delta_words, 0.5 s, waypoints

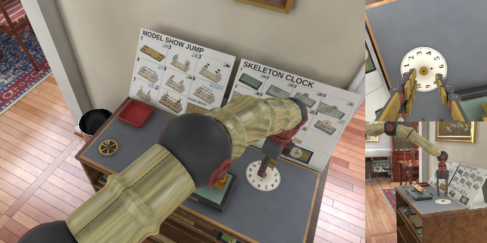R 287 818 483, 1 100 1, -62 1 -78, 39. Base. Camera 895, 1 77 64, 100 -1 0

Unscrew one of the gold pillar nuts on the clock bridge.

R left 86 up 66 near 33 cw 45 tipleft 1 B500500500
